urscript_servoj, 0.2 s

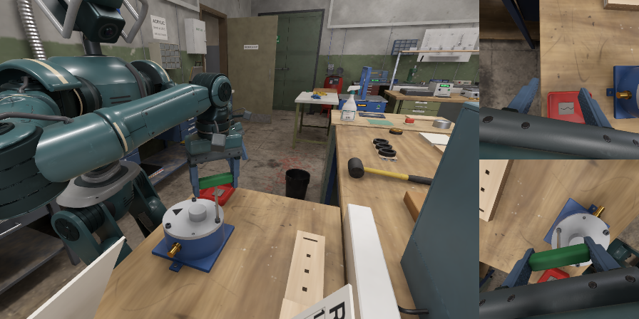R joints 84 49 -75 112 -90 101 118, 421 -198 183, 0 0 -100, -82 -57 0, 79. L joints 64 33 -68 122 -126 93 55, 429 64 132, 37 -17 -91, -41 -91 0, 66. Torso joints 440. Base. Camera 545 -623 443, -15 90 -40, 99 16 0
servoj([1.4613, 0.8513, -1.3164, 1.9532, -1.5749, 1.7618, 2.0610]) # right
rq_move(71) # right
servoj([1.1113, 0.5808, -1.1922, 2.1311, -2.1950, 1.6245, 0.9590]) # left
rq_move(102) # left
set_torso([0.440])
set_base([0.000, 0.000, 0.0000])

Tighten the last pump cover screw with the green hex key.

servoj([1.4595, 0.8497, -1.3171, 1.9586, -1.5838, 1.7593, 2.2145]) # right
rq_move(94) # right
set_base([0.000, 0.000, 0.0003])
